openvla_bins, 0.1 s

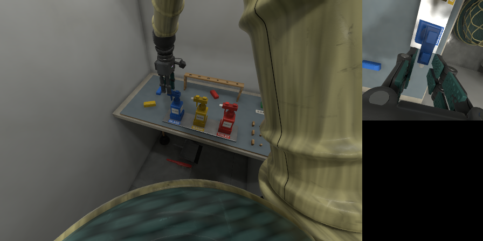R -66 -164 698, 0 65 76, -34 71 -61, 30. Camera 643, 0 -65 -76

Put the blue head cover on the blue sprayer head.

128 121 122 128 127 127 68
